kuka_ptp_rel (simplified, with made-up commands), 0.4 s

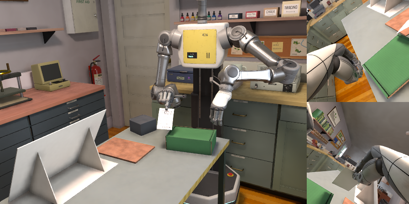R joints 6 11 -38 104 -61 -33 70, 615 -34 195, 80 15 -59, 58 11 81, 0, tips 17 43 133, 18 55 135, 7 48 68, -11 46 60. L joints 40 54 -50 115 43 -72 58, 624 223 160, -15 -7 -99, -98 13 14, 0, tips 18 -46 131, 24 -58 133, 6 -62 133, -12 -66 131. Torso joints 836. Base. Camera 1818 476 637, -86 -42 -30, -42 91 -5

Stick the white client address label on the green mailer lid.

R: PTP_REL {A1 9.33, A2 -4.05, A3 -11.44, A4 -10.77, A5 -7.53, A6 -17.00, A7 11.12}
R: SET_thumb({thumb_x -1.5, thumb_y 0.0, thumb_z -0.5})
L: PTP_REL {A1 -0.07, A2 0.00, A3 -0.02, A4 0.09, A5 -0.12, A6 -0.01, A7 0.07}
L: GRIP(11.6)
L: SET_thumb({thumb_x -0.9, thumb_y 12.2, thumb_z 5.1})
L: SET_index({index_x 1.6, index_y -7.8, index_z 3.0})
L: SET_middle({middle_x 0.0, middle_y -3.4, middle_z 2.9})
